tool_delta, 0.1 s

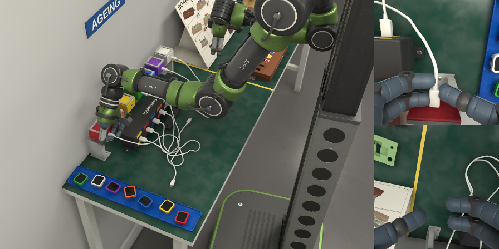R 110 1135 1490, -8 100 1, -12 0 -99, 22, tips 0 -20 130, 12 19 131, -12 19 131. L -251 1197 1087, 3 100 2, -48 3 -88, 3, tips 0 10 128, 12 -9 130, -12 -12 130. Base. Camera 1292, 0 72 69, 100 0 0

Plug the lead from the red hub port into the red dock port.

R500500500500500500499t500500500i500500500m500500500 L485500496500499500497t500481485i500516490m500517490 B500500500
